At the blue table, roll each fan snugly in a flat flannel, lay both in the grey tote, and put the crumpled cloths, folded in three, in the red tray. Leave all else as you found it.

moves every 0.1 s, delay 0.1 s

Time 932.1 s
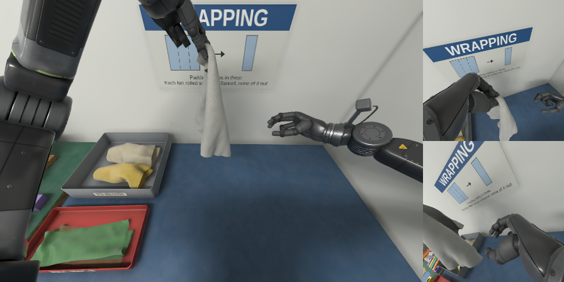C544 R552577346405531499499500600031t515524624i524570625m506569626r490541566l479539559e636559254 L497523348550587501501500400000t514457625i525452625m506449626r490457556l478458551e419538309 E500542

L498498496501509501500
L498498496501512501500
L498497495501514501500
L497497495501514501500
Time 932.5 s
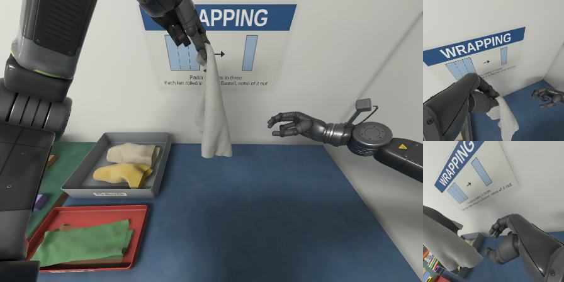C544 R552577346405531499499500600031t515524624i524570625m506569626r490541566l479539559e636559254 L497522346549587496490501400000t514457625i525452625m506449626r490457556l478458551e419538309 E500542

L497497494501514501500
L497497494501514501500
L498497495501514501500
L498498495501514501500
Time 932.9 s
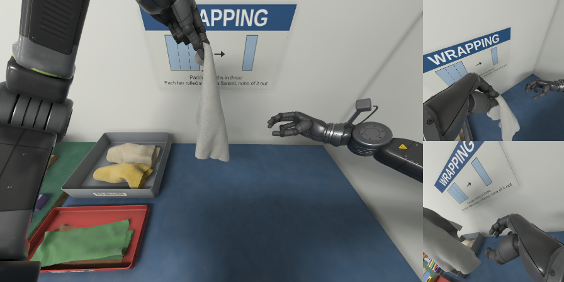C544 R552577346405531499499500600031t515524624i524570625m506569626r490541566l479539559e636559254 L496521345546588488472502404000t514457625i525452625m506449626r490457556l478458551e418540309 E500542

L498498494501514501500e499500500
L498497494501514501500
L497497494501514501500
L498497494501514501500
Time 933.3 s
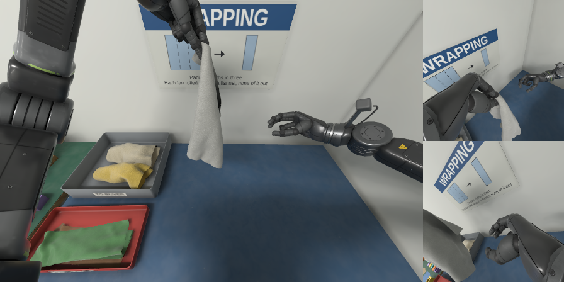C544 R552577346405531499499500600031t515524624i524570625m506569626r490541566l479539559e636559254 L496521343541589481455502411000t514457625i525452625m506449626r490457556l478458551e419540309 E500542

L498498495501514501500
L498498495501514501500
L498498495501514501500
L498497494501514501500
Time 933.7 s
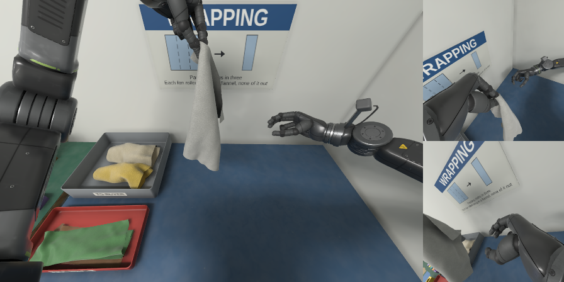C544 R552576346405531499499500600031t515524624i524570625m506569626r490541566l479539559e636559254 L495520341536590475439502421000t514457625i525452625m506449626r490457556l478458551e421540310 E500542

L498497494501514501500
L498497494501514501500
L498497494501514501500
L498497494501514501500e505491500
